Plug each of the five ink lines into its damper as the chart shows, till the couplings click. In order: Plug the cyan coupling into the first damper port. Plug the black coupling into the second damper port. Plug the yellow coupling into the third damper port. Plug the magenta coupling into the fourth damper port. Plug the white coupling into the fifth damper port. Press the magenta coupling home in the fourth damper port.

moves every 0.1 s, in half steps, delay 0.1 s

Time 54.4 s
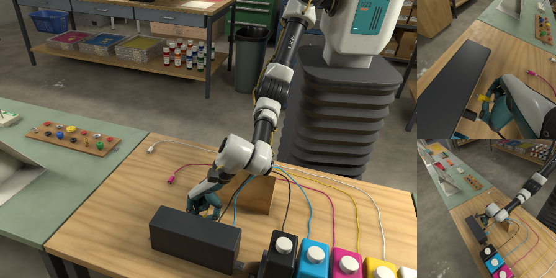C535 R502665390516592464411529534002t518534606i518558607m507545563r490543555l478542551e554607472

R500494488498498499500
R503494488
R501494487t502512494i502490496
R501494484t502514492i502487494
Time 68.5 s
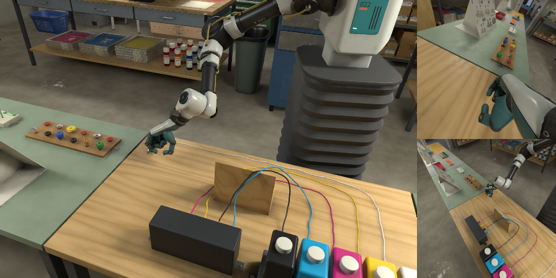C535 R461664464497595470405507530010t517530606i517565608m506544574r490540566l478539559e512580538

R462506599502498508500
R467504588503498507500
R475500567502500504500
R483498546502500504500
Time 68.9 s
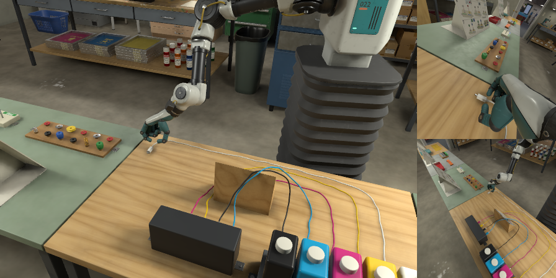C535 R454666481493595471404502528010t517530606i517565608m506544574r490540566l478539559e505562540

R494496522
hold
hold
hold
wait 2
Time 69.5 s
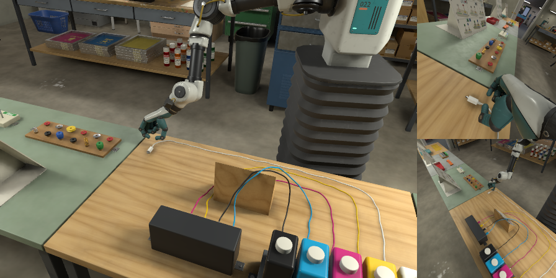C535 R452666488492596472404500528010t517530606i517565608m506544574r490540566l478539559e503558539

R504492498
hold
hold
R501494498
hold
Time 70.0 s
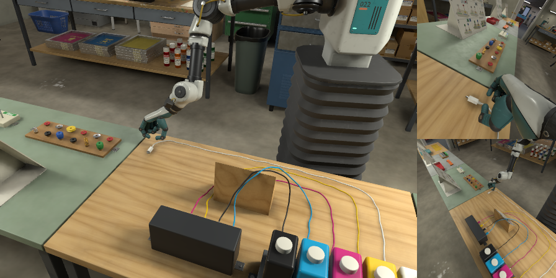C535 R452666487492596472404500528010t517530606i517565608m506544574r490540566l478539559e503557539

R501494498
R498506492
R494520482
R496532476500502500500
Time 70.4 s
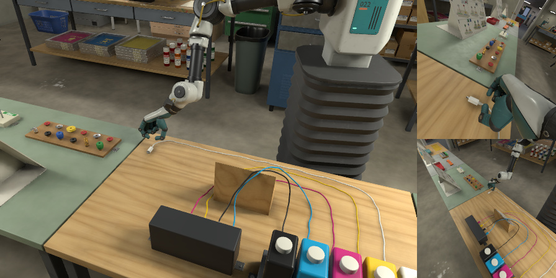C535 R451666487492596472404500528010t517530606i517565608m506544574r490540566l478539559e505561541

R497534475
R500530481
R502522489
R502512497
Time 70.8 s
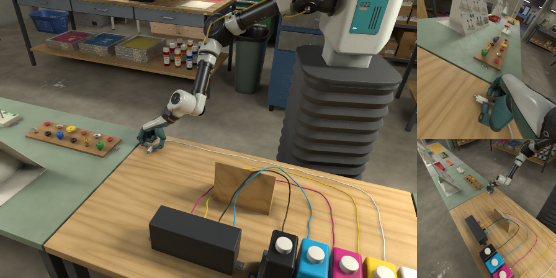C535 R450674483492596472404500529010t517530606i517565608m506544574r490540566l478539559e514580544

R501502498
hold
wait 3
R501500498
hold
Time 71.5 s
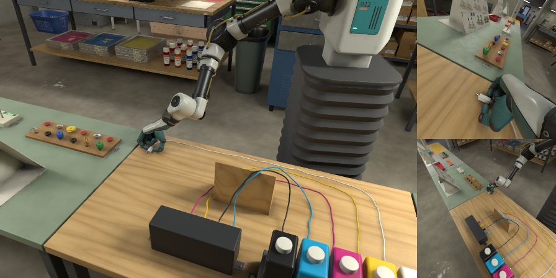C535 R450676482492596472404500529010t517529606i517565608m506544574r490540566l478539559e516583543

Rt500499501
hold
hold
Rt500504501i500495501
hold
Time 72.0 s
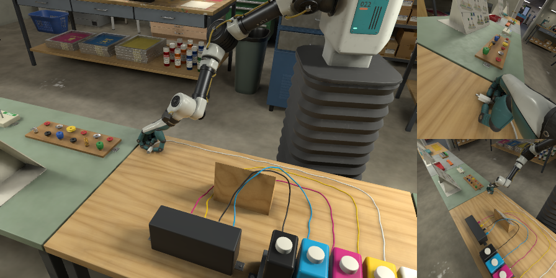C535 R450676482492596472404500529010t517529606i518565607m506544574r490540566l478539559e516583543

hold
Rt500503500i501495500
Rt500501499i501496498
Rt501511494i502487493m500500498r500500498l501500498
